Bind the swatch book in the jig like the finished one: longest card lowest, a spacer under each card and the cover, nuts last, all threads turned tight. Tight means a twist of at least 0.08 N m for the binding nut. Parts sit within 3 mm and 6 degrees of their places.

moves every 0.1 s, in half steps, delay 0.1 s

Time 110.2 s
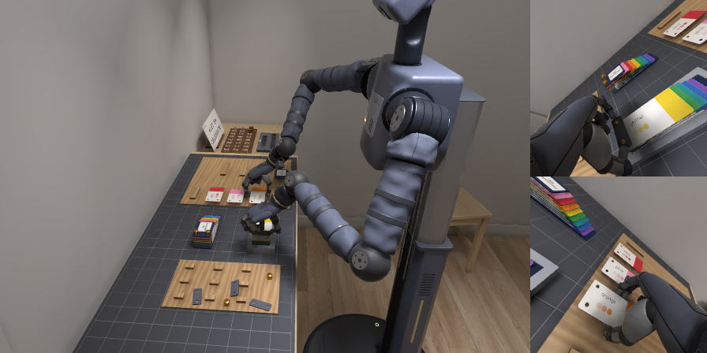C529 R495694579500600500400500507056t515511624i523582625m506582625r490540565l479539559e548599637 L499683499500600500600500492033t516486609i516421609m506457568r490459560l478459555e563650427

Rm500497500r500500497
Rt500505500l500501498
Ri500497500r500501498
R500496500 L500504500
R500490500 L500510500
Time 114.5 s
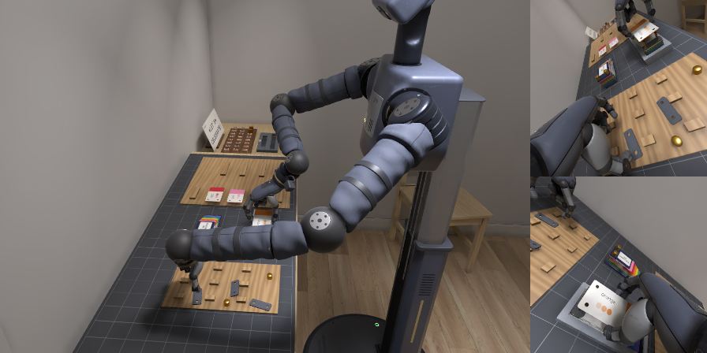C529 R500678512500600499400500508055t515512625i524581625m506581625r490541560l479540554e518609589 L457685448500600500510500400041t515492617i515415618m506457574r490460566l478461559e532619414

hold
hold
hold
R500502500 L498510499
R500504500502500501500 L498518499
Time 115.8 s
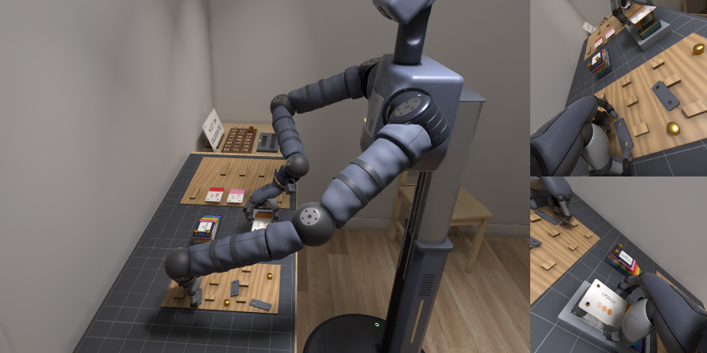C529 R500680512500600500400500508055t515511625i524581625m506582625r490541560l479540554e518610588 L456696447500600500511500401041t515492617i515415618m506457574r490460566l478461559e528621423

hold
L501514498
hold
L502514501i499500500
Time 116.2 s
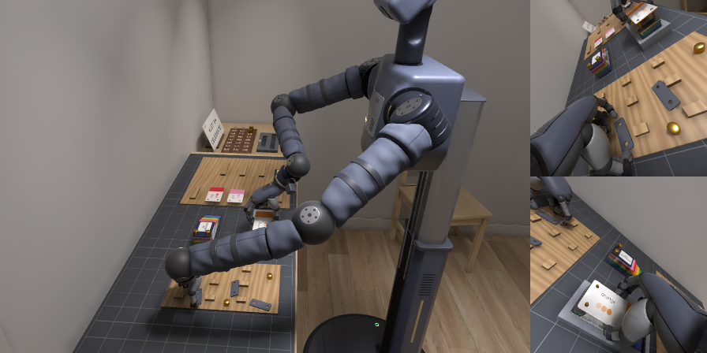C529 R500680512500600500400500508055t515512625i524581625m506582625r490541560l479540554e518610588 L456696447500600500511500401041t516492617i515415618m506457574r490460566l478461559e527621423

hold
Lt499500500
R496500501
R496502501501500498500 Lt499495493i500505493
L503514499t500495492
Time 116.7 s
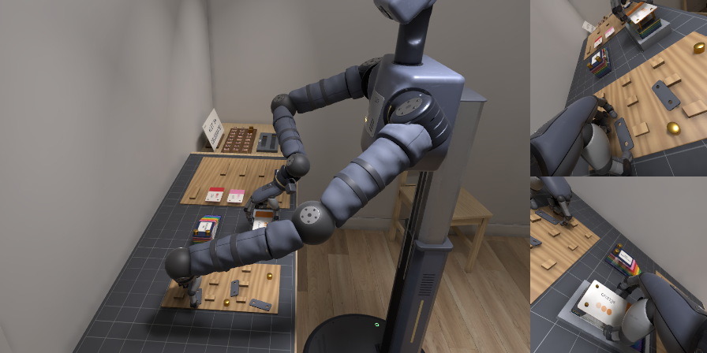C529 R500680512500600500400500508055t515511625i524581625m506582625r490541560l479540554e518610588 L456697447500600499511500401041t515492617i515415617m506457574r490460566l478461559e527621423

R499506497500498500500 Lt500495493i501505493
R500508500 Lt500498499i501500500
R502508501 Lt500497501i500503500m500500498r500499499l501500499
Li500503500m500500497r500500497l501499498
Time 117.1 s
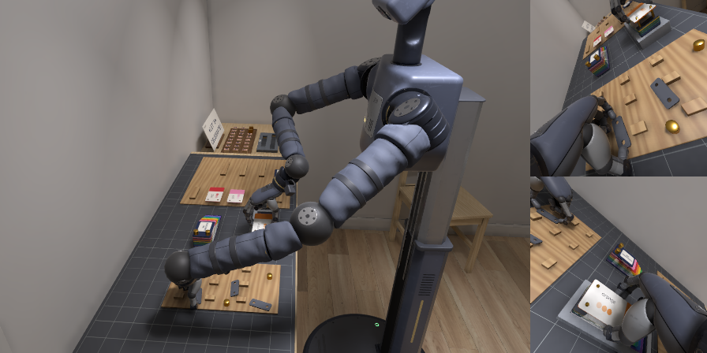C529 R500681512500600500400500507055t515511625i524581625m506582625r490541560l479540554e518610588 L456698447500600500511500401033t515486610i516420611m506457574r490460566l478461559e527622424

Lm500500497l501500497
Lm500500497r500500497
Lm500500497r500500497l500500498
Lm500500497r500499498
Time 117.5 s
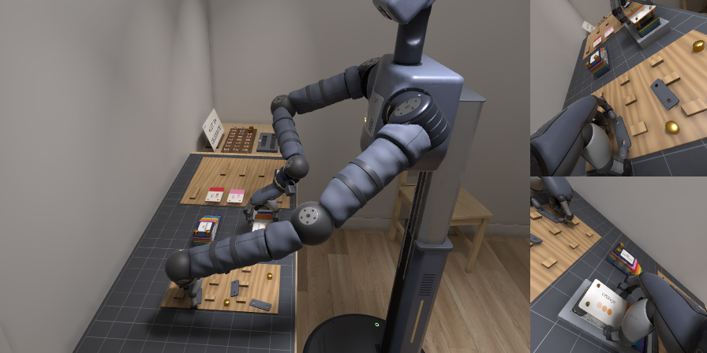C529 R500682512500600500400500507055t515511625i524581625m506581625r490541560l479540554e518611588 L456698447500600500511500401032t515486610i515421611m506457570r490460562l479461556e527622424

Ll500499499
hold
Lr499499499l500499499
R500504500 L500500500
R500510500 L500496500
R500516500 L500490500
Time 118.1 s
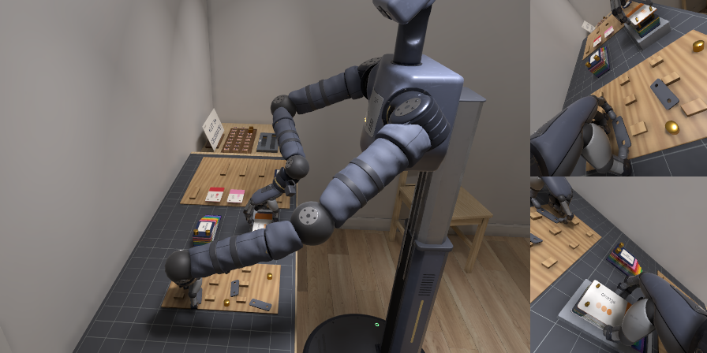C529 R500682512500600500400500507055t515511625i524581625m506581625r490541560l479540554e518611588 L456698447500600500511500401032t515486610i515421611m506457568r490459560l478459554e527622424

R500516500 L500486500
R500510500 L500482500
R500504500 L500478500
L500474500
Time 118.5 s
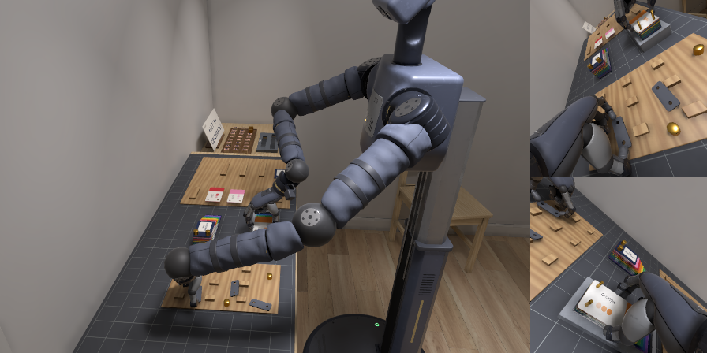C529 R500685512500600500400500507055t515511625i524581625m506581625r490541560l479540554e519612588 L456695447500600500511500401032t515486611i515421611m506457568r490459560l478459554e528621422

L500470500e503486480
L500476500
L500488500
hold
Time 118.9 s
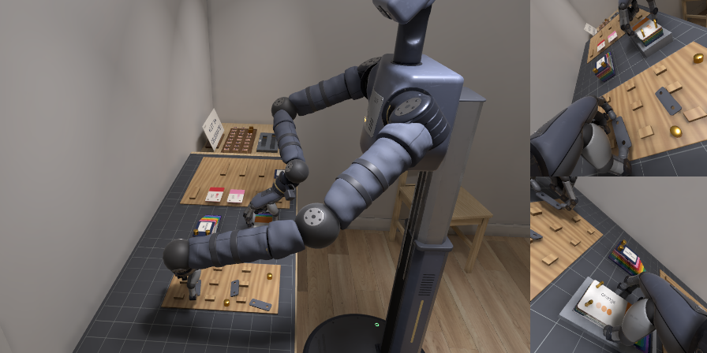C529 R500685512500600500400500507055t515511625i524581625m506581625r490541560l479540554e519612587 L456690447500600500511500401032t515486611i515421611m506457568r490459560l478459554e529619418

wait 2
Rt500503500i500498500m500499500
Rt500499500i500499500m500499500
Rt500498500i500502500m500502500
Rt500497500i500503500m500503500
Rt500497500i500505500m500505500
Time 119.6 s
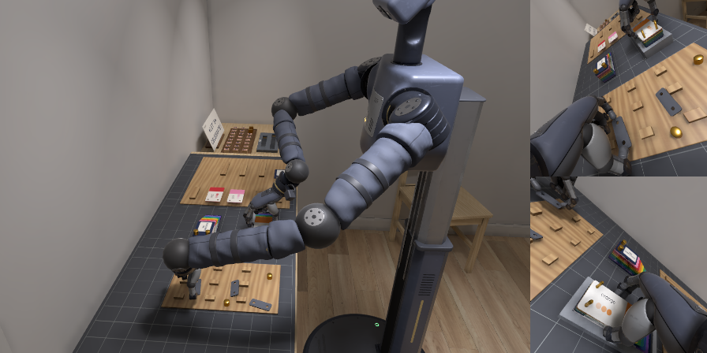C529 R500685512500600500400500507057t515510625i524582625m506582625r490541560l479540554e519612587 L456689447500600500511500401032t515486611i515421611m506457568r490459560l478459554e529619418

Rt500496500i500505500m500505500r500500501l500500501
Rr500500502l500499502
Rl500500503
Rr500500502
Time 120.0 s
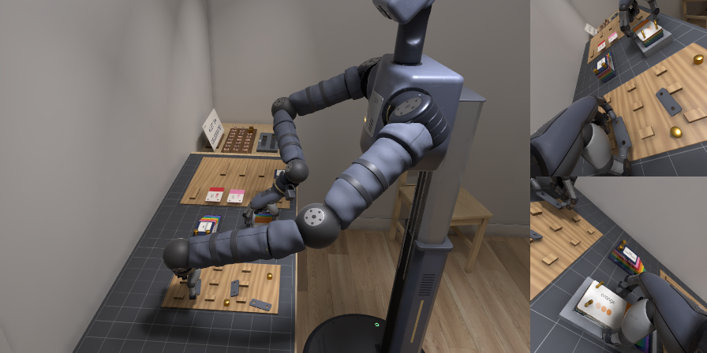C529 R500685512500600500400500507067t515506625i524587626m506588625r491541562l479540556e519612588 L456689447500600500511500401032t515486611i515421611m506457568r490459560l478459554e529619418

Rr500500502l500500502
R499492502 L504494506
R498478506r499500502l500500501 L512484515
R487472519l500500501e494476519 L521474524500492500500
R474478540r500500502e498472537 L530464535500476500500
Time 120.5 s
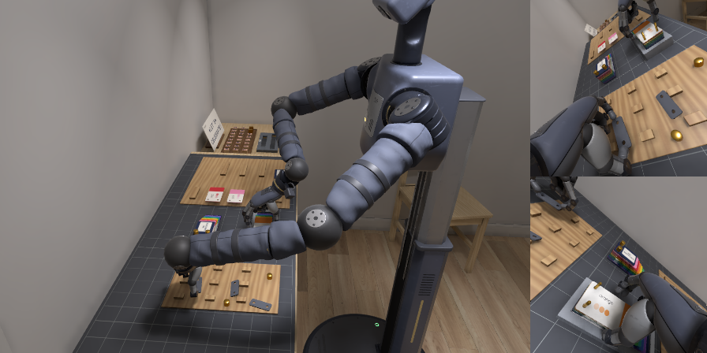C529 R500683513500600500400500507067t515505625i524588626m506588625r490541564l478540558e519611588 L457688448500600500511500401032t515486611i515421611m506457568r490459560l478459554e531619416

R464486557r500499501l500499501e505472554 L540460545500460500500
R456494568e511474561 L547460556500448500500
R452500575e516474565 L552468564500442500500
R451502578l501500500e520476561 L557482570503440499500e551520475
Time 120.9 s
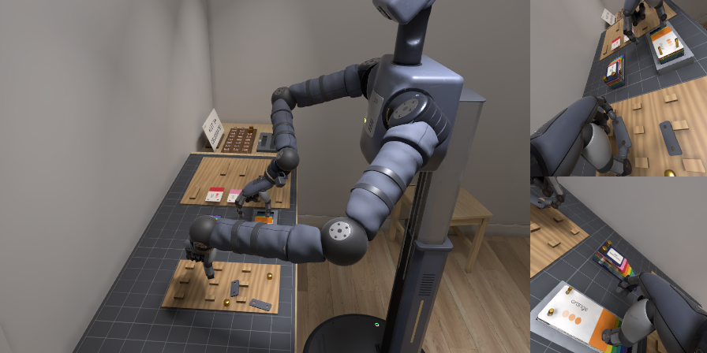C529 R492680524500600500400500507067t515505625i524588626m506588625r490540566l478539559e520605599 L465680457500600499538499407032t515486611i515421611m506457568r490459560l478459554e542618403

R449502576e521478556 L560492573503440499500e554554503
R449502578e523478552 L561498575502436501500e552576526
R445502581e523478550 L559498575499432502500e545578542
R445502583e523476546 L561498575500432500500
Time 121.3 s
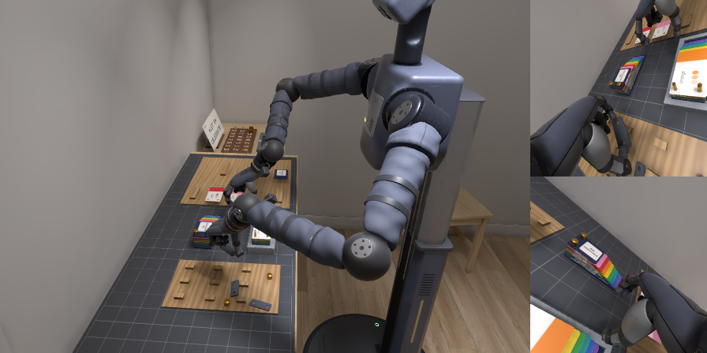C529 R481680541500600500400500507067t515505625i524588626m506588625r490540566l479539559e524600612 L478678473501600500575499434032t515486611i515421611m506457568r490459560l478459554e553628402

R447502583 L559498575500432500500
R447504583 L556500572500436500500
R445504581 L554502566498444499500
R445510581e513488519 L545508553498466499500
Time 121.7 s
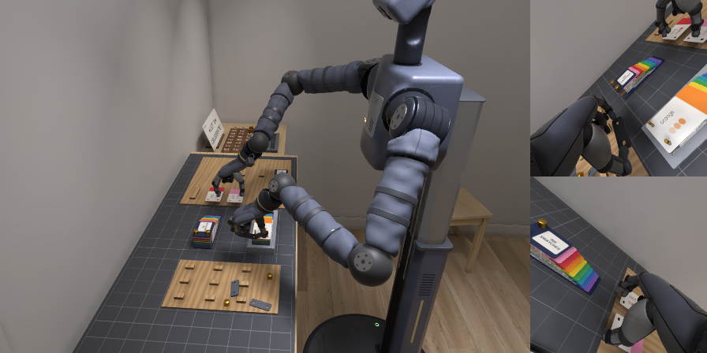C529 R468681559500600500400500507067t515505625i524588626m506588625r490540566l479539559e529596621 L491677489500600501598500478032t515486611i515421611m506457568r490459560l478459554e560644418

R449516578e507492511 L535512541498488499500
R455520565e506502506 L521510526
R464522551e502506501 L513508513
R475522538e501506498 L505506504
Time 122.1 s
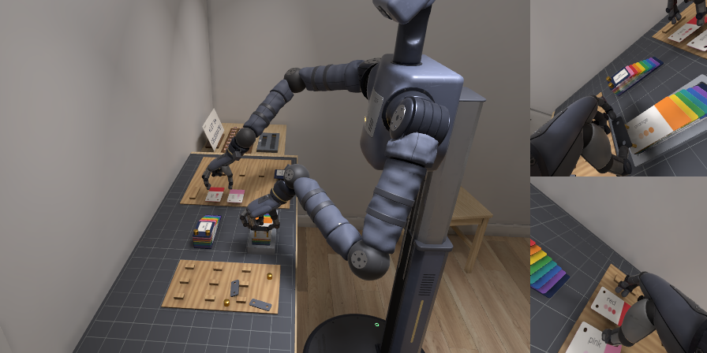C529 R457684576500600500400500507067t515505625i524588626m506588625r490540566l479539559e531595624 L499679499500600500600500494032t515486611i515421611m506457568r490459560l478459554e563650428

R484516524e497506495
R492508510
R499502502
hold
